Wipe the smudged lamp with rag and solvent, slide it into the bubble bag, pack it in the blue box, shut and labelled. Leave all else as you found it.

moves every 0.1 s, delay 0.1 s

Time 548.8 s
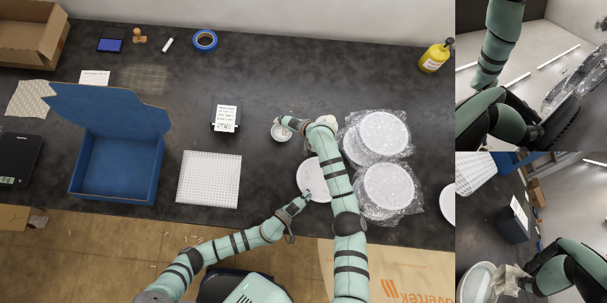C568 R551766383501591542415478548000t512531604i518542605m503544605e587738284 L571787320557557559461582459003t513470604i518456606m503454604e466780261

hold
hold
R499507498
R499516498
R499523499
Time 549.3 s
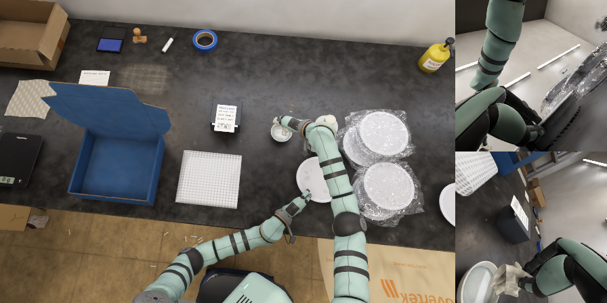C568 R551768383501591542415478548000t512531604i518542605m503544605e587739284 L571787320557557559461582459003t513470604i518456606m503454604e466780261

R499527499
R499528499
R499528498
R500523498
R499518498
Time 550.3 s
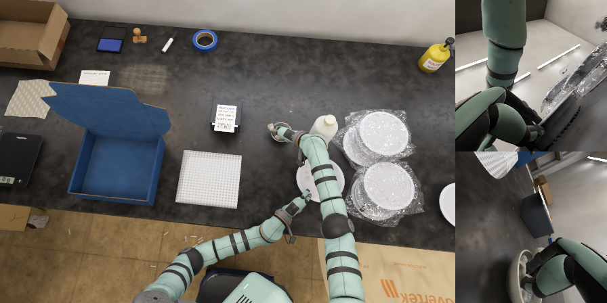C568 R551789383501591542415478548000t512531604i518542605m503544605e580744283 L571787320557557559461582459003t513470604i518456606m503454604e466780261

hold
hold
R500497498
R500488498
R499477498
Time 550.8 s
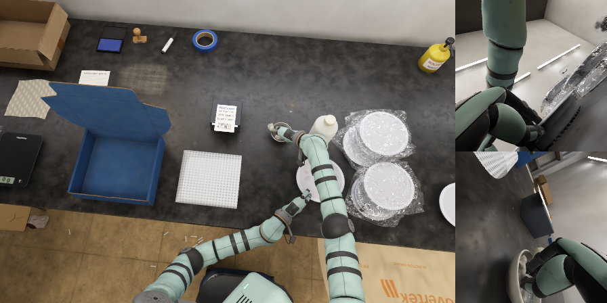C568 R551789383501591542415478548000t512531604i518542605m503544605e580744283 L571787320557557559461582459003t513470604i518456606m503454604e466780261

R499468498 Lt506466481m501507497
R500463498
R502465492
R506470484
R514478472
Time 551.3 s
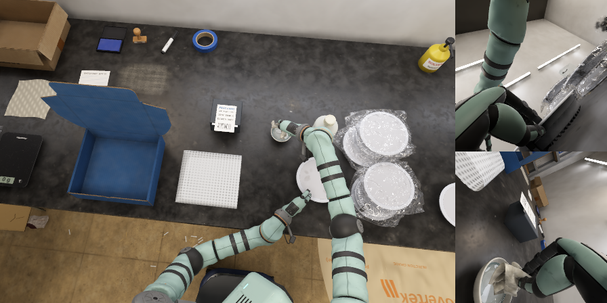C568 R551773382501590543415478548000t512531604i518542605m503544605e587742282 L570787320557557559461582459003t513470604i518456606m504454604e466780261

R519486460
R521491454
R521494455
R520497464496500502500
R518500474493502503500
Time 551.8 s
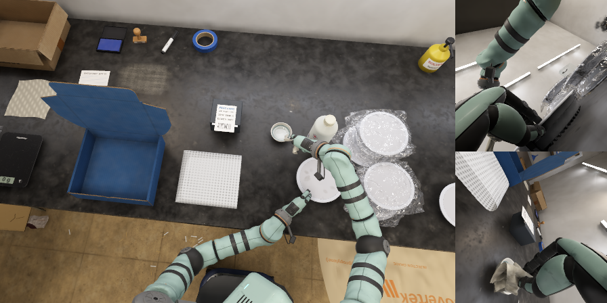C568 R561765361501590543415478548000t512531604i518542605m503544605e608750268 L571787320557557559461582459003t513470604i518456606m504454604e466780261

R514502483489504504500
R512503489487505505500
R512504492486505506500
R511505494486505506500
R511506494486506506500
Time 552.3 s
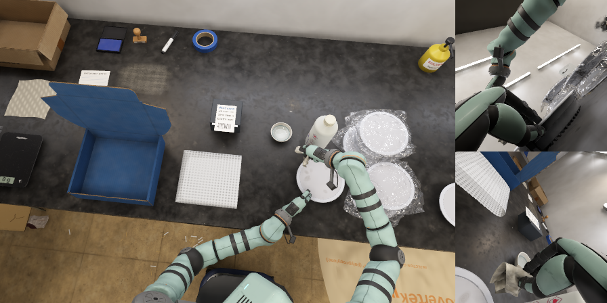C568 R570767351496597525421482559000t512531604i518542605m503544605e616748263 L571787320557557559461582459003t513470604i518456606m504454604e466780261

R511507495486506505500
R509508496487505505500
R507510496489504505500
R505516496494503502500
R503522497
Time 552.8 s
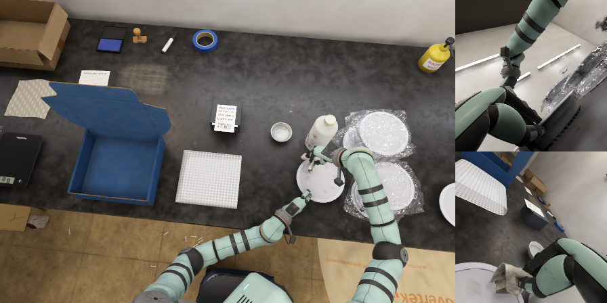C568 R575773348487599501429490570000t512531604i518543605m503544605e617746264 L571787320557557559461582459003t513470604i518456606m504454604e466780261

R501522498500500500500
R499517499
R499512499
R499507499
R499502500
